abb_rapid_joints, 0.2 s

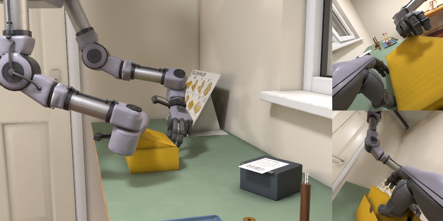R joints -7 5 79 101 -85 -97, 296 -36 921, -2 84 -54, 23 53 82, 52, tips 14 13 124, 24 80 125, 5 80 126, -11 40 66, -27 37 60. L joints 17 -8 63 43 -80 -78, 434 36 857, -18 -26 -95, -24 95 -21, 62, tips 15 -8 124, 24 -85 125, 5 -85 125, -11 -40 66, -27 -38 59. Torso joints 725. Base. Camera 366 -1268 1180, 4 99 -16, 100 -4 -1
T_ROB_R: MoveAbsJ [-7.3,5.2,78.9,100.6,-85.3,-97.1], vmax, fine, tool0;
T_ROB_R: g_MoveTo 52.0;
T_ROB_R: Set_thumb [14.5,13.4,124.3];
T_ROB_R: Set_index [23.5,80.4,125.3];
T_ROB_R: Set_middle [5.0,80.5,125.6];
T_ROB_R: Set_ring [-11.3,40.1,66.3];
T_ROB_R: Set_little [-27.0,37.2,59.8];
T_ROB_L: MoveAbsJ [16.7,-8.4,62.6,43.4,-80.2,-78.0], vmax, fine, tool0;
T_ROB_L: g_MoveTo 62.2;
T_ROB_L: Set_thumb [14.8,-8.2,124.1];
T_ROB_L: Set_index [24.0,-85.3,125.4];
T_ROB_L: Set_middle [5.0,-85.5,125.2];
T_ROB_L: Set_ring [-11.3,-40.3,65.8];
T_ROB_L: Set_little [-27.1,-37.7,59.4];
Set_torso [725.2];
Set_base [0.0,0.0,0.0];

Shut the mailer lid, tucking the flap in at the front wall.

T_ROB_R: MoveAbsJ [-6.8,5.0,77.2,100.5,-85.6,-98.5], vmax, fine, tool0;
T_ROB_R: g_MoveTo 53.4;
T_ROB_R: Set_thumb [10.4,11.8,124.2];
T_ROB_R: Set_index [23.1,79.7,126.0];
T_ROB_R: Set_little [-27.2,37.2,59.9];
T_ROB_L: MoveAbsJ [16.7,-8.5,62.5,43.4,-80.5,-78.2], vmax, fine, tool0;
T_ROB_L: g_MoveTo 62.9;
T_ROB_L: Set_thumb [15.1,-8.2,124.1];
T_ROB_L: Set_index [23.9,-86.6,125.0];
T_ROB_L: Set_middle [5.0,-85.6,125.2];
T_ROB_L: Set_ring [-11.4,-40.3,65.3];
T_ROB_L: Set_little [-27.3,-37.5,58.7];
Set_base [-0.1,-0.2,0.0];
